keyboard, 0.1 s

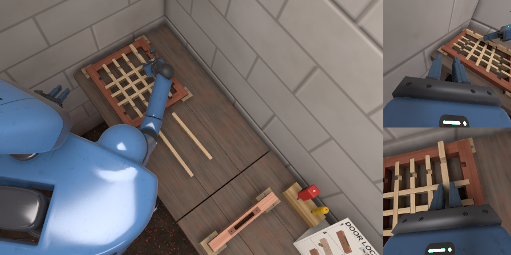R -100 1417 840, -43 71 56, 80 0 60, 15. L -454 1336 644, 35 36 86, 92 0 -38, 28. Base. Camera 1482, 8 94 34, 100 -9 0

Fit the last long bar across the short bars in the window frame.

R> d1 f1 x15
